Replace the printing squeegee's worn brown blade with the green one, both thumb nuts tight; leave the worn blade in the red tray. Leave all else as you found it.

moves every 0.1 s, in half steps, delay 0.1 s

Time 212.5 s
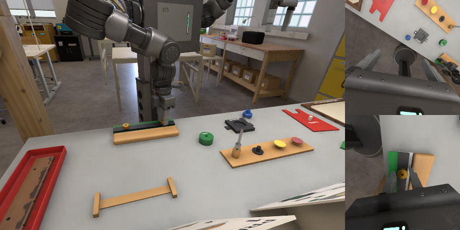C529 R491598413500600500562500422034e446501384 L601511445500600500418500443110e607441507

R500500500500378500500
R500498500500378500500
R500500500500378500500e502494499
R500500500500376500500
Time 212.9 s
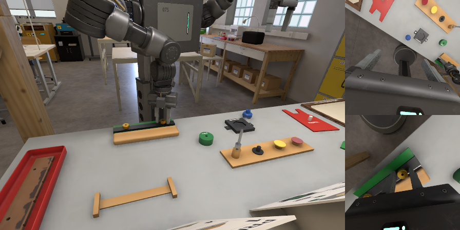C529 R491598413500600500600500493034e447500384 L601511445500600500418500443110e607441507

R500500500500378500500
R500500500500376500500e503492500 Le498500501
R500500500500376500500
R500498500500376500500
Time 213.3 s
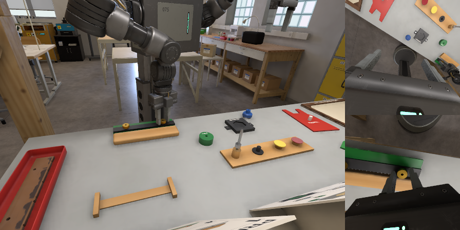C529 R491598413500600500572500570034e447498384 L601511445500600500418500443110e607441507

R498498501500378500500
R498500501500378500500e503494500
R500500500500378500500
R500500500500376500500
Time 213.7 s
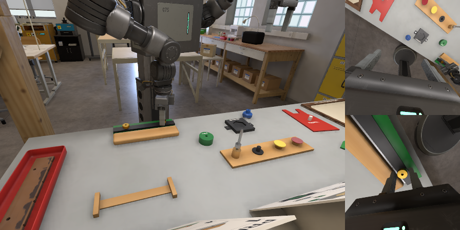C529 R491598413500600500497500600034e448497384 L601511445500600500418500443110e607441507

R500500500500376500500e503492500
R500500500500378500500
R500498500500376500500
R500500500501402502500
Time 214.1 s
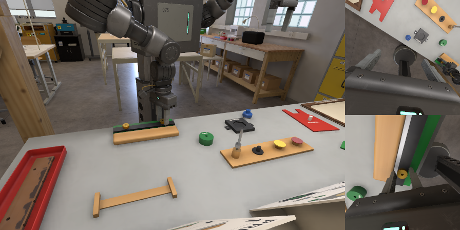C529 R491598413500600499423501564034e448496384 L601511445500600500418500443110e607441507

R500500500501446502500
hold
hold
R500500500500500500466
